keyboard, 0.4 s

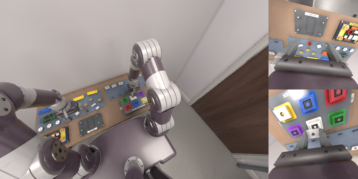R -6 678 407, 0 100 2, -95 0 -31, 39. L -366 579 188, 0 100 0, -90 0 -43, 94. Base. Camera 743, 0 84 55, 100 0 0

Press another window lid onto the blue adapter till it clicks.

R> d21 r4 s65 q6 x11
